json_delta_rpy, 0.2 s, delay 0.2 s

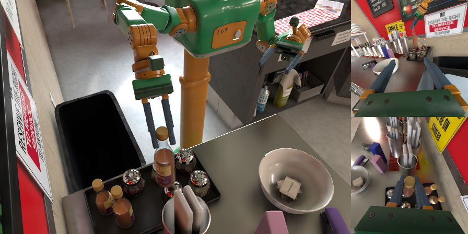R 509 -418 294, 73 -13 -67, -18 -98 -2, 25. L 323 54 213, 46 -89 -7, -89 -45 -12, 80. Camera 851 -549 760, -62 29 -73, 43 90 -1

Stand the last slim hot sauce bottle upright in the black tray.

{"right": {"position": {"x": 3.4, "y": -17.2, "z": -6.9}, "rotation": {"roll": 0.0, "pitch": 0.1, "yaw": -0.3}, "grip": 0.00}}
